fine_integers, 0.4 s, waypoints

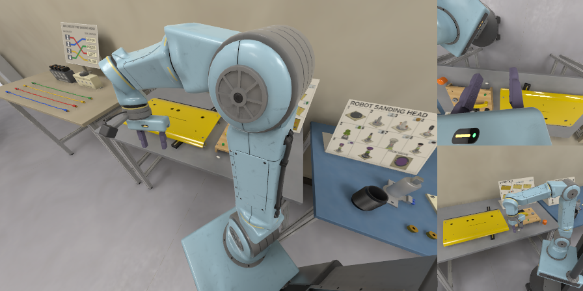R 385 182 275, -21 15 -97, 58 82 0, 50. Head -30 47. Camera 9 145 595, 59 -34 -73, -50 -87 0
38463,18222,27462,-8780,-27572,-1153,4999,-5228,8209

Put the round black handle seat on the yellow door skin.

41148,9467,24608,-13620,-23912,-2979,4999,-5223,8208
